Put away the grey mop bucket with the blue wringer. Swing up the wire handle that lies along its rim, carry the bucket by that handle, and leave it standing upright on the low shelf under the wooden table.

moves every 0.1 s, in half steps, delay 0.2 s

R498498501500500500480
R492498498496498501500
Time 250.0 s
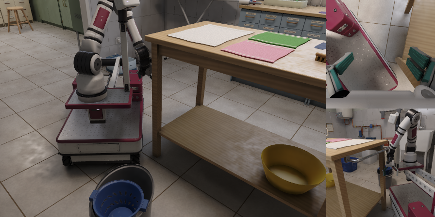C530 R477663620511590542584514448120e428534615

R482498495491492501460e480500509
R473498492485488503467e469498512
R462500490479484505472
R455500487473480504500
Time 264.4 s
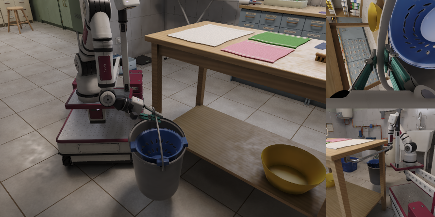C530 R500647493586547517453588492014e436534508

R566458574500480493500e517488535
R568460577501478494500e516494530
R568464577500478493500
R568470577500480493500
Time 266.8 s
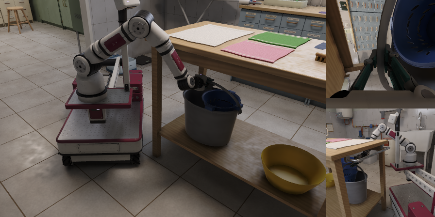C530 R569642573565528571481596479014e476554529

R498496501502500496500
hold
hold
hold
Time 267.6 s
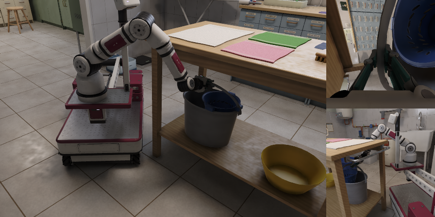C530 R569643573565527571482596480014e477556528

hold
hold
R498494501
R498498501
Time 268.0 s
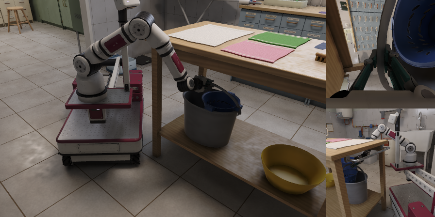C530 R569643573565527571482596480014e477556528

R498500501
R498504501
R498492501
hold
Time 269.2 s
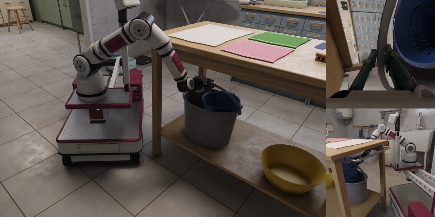C530 R569644574565526571483596480026e477556528

R477508477498500501500
R468516468497500502500
R462522463495500506500
R461526461493500507500
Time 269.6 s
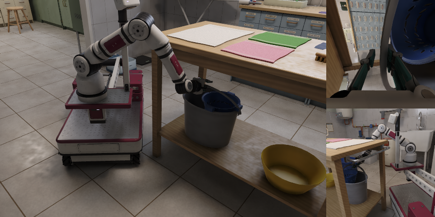C530 R564646569565528571481596479026e476556525

R461530461491500508500
R464532462490500510503
R460536460490500510500
R455542453491500508516
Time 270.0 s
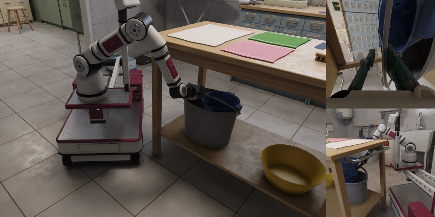C530 R557654560563536569475593473027e474555522

R455546456493498507500
R461542461495498503529
R456528455
R445508445498500501540
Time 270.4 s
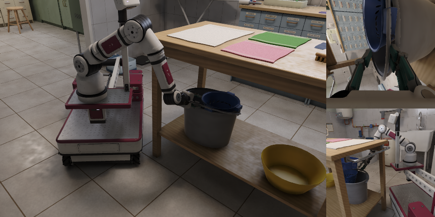C530 R548664550561543567471590468055e473558517

R441482439500500500530e470480477
R445468441500500500500
R454466454
R467472467
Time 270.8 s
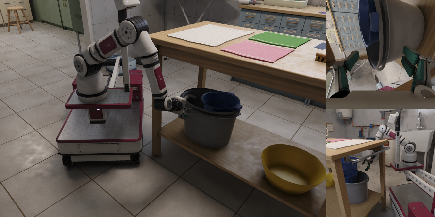C530 R537663539561543566471590468100e469557513

R484482484
hold
hold
hold
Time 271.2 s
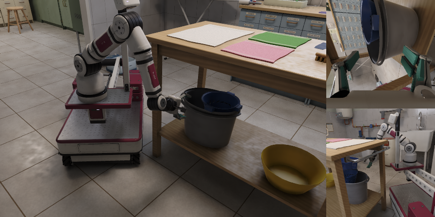C530 R531659533561543566471590468100e463552511

hold
hold
hold
hold
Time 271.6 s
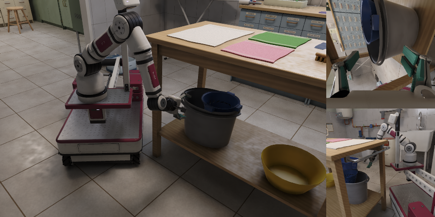C530 R531659533561543567471590468100e463552510

hold
hold
hold
hold
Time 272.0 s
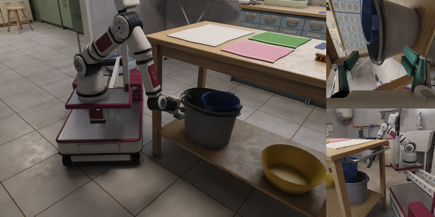C530 R532659533561543567471590468100e463552511

hold
hold
hold
hold
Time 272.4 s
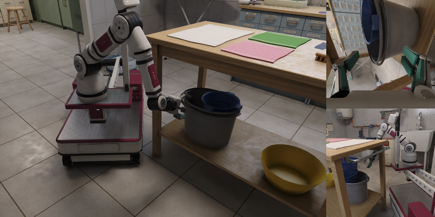C530 R532659533561543567471590468100e463552511

hold
hold
hold
hold
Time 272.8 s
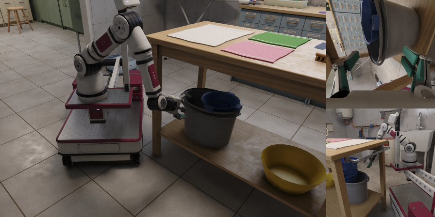C530 R532659533561543567471590468100e463552511

done
